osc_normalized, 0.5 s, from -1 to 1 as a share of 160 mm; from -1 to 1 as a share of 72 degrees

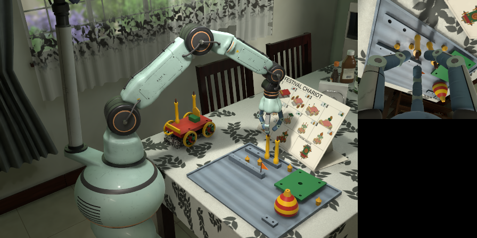R 449 -366 171, -1 1 -100, -32 -95 0, 28, tips 0 -22 146, 19 11 146, -19 11 147. Base. Camera -853 -871 961, 71 53 -47, 57 -82 -6

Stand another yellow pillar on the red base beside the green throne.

[-0.007, 0.001, -0.216, -0.003, -0.006, 0.000, 0.60, 0.000, 0.000, 0.000, 0.000, 0.000, 0.000, 0.000, 0.000, 0.000, 0.000, 0.000, 0.000]
